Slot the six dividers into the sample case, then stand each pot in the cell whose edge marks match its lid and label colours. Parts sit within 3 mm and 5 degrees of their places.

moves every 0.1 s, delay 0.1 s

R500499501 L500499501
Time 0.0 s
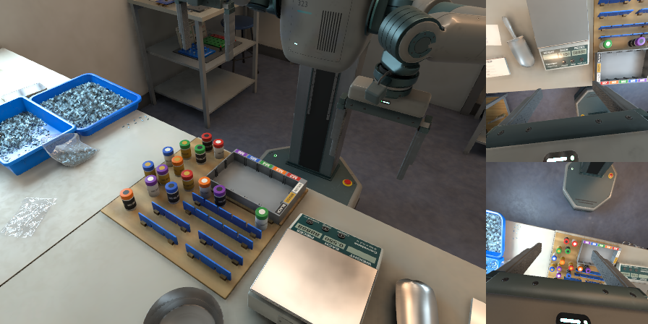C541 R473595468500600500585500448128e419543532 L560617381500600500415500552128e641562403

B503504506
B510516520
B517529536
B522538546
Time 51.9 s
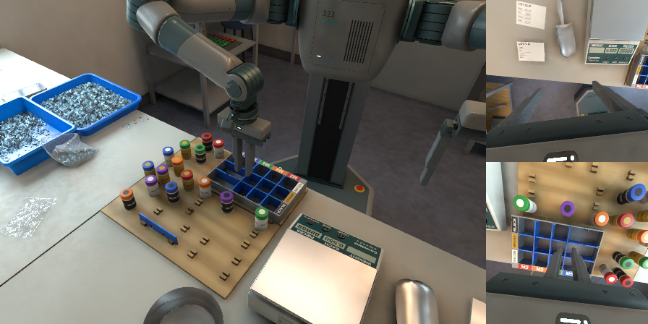C541 R496655417500600499416500554022e437565475 L601617361500600500407500537128e677562397

R449485462501459500500
R447493461500454500500
R449497462499451501500
R450499464499450501500e505511490
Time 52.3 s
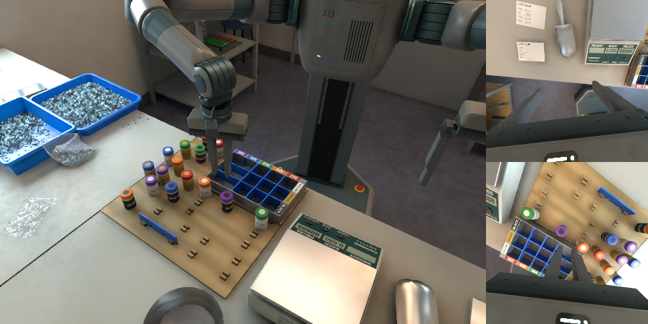C541 R480648405501600501401501514022e435565477 L601617361500600500407500537128e677562397

R450499463499450501500e509509485
R450500463499451501500
R449501462499453501500
R449503462499458501500
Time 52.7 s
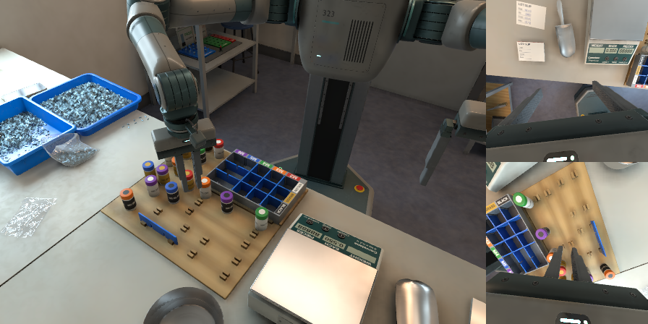C541 R463648392501600501410501457022e437569473 L601617361500600500407500537128e678561397

R450506463499463501500
R462511472499474501500
R477514483499485501500
R489514493
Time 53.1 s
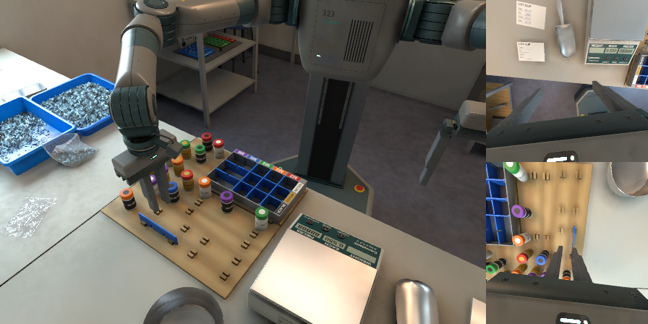C541 R446650380501600501438501422022e443574465 L601617361500600500407500537128e678561397

R496510498
R499505500
hold
hold
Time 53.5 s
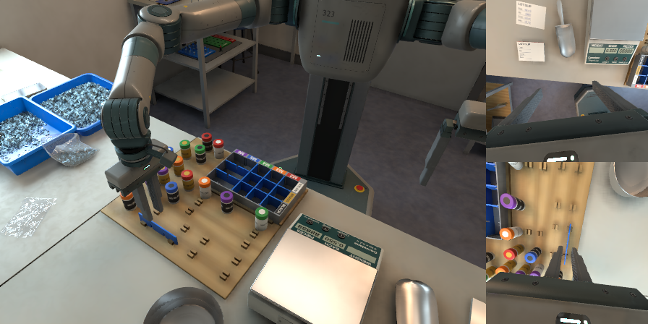C541 R443654378500600500442500419022e445577463 L601617361500600500407500537128e678561397

hold
hold
R500511501
R500522501
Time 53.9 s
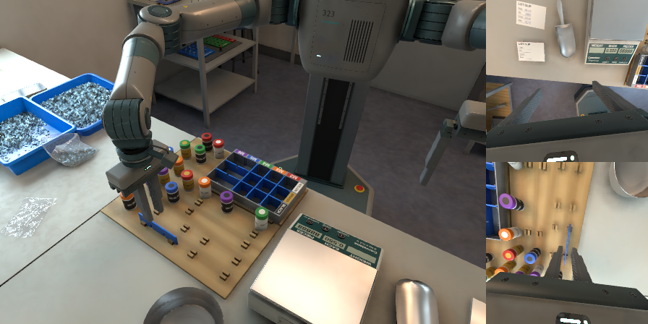C541 R443654378500600500442500419022e445577463 L601617361500600500407500537128e678561397

R500531501
R500531501
R500525501
R501518501
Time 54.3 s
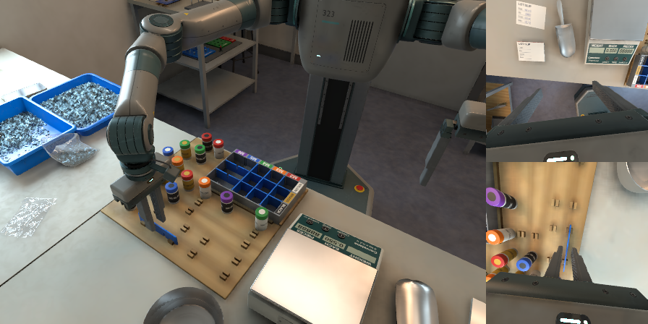C541 R443664378500600500442500419022e445582462 L601617361500600500407500537128e678561397

R500511501
R501506501
hold
R500500501
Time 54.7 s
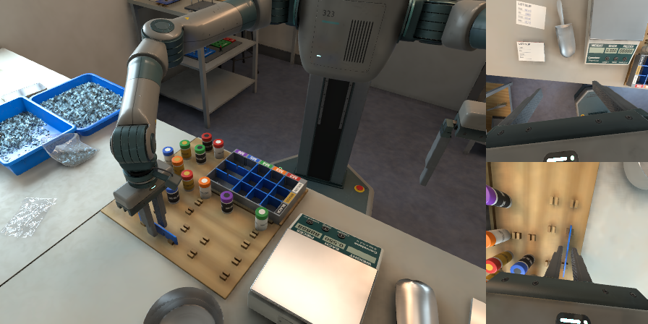C541 R443668378500600500442500419022e446585462 L601617361500600500407500537128e678561397

R500499501500500500478
hold
hold
hold
